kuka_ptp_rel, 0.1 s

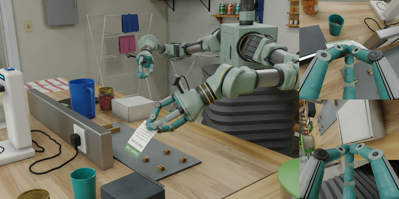R joints 62 49 -53 112 -100 69 -32, 498 -91 161, 18 80 -57, -33 -50 -80, 0, tips 0 -7 146, 7 4 147, -6 4 147. L joints 115 97 -112 82 -79 39 -79, 503 678 186, 88 -1 -48, 35 -67 65, 0, tips 0 6 147, 6 -4 147, -8 -4 146. Torso joints 398. Base. Camera 555 1543 508, -5 -96 -28, -100 6 -3

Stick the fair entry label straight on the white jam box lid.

L: PTP_REL {A1 -1.48, A2 0.30, A3 1.93, A4 4.40, A5 -5.21, A6 0.81, A7 6.15}
